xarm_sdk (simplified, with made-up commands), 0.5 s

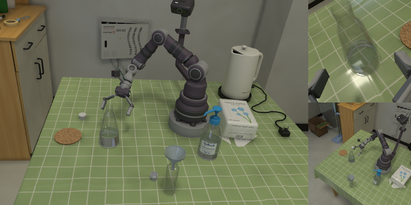R 309 63 102, 33 76 -56, 92 -40 0, 92. Camera 310 964 680, -14 -85 -50, -99 11 9
arm.set_servo_cartesian([309.1, 63.3, 102.4, -179.9, -55.9, 66.2])
arm.set_gripper_position(850)

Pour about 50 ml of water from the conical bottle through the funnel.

arm.set_servo_cartesian([326.9, 105.9, 70.6, -179.8, -55.8, 66.1])
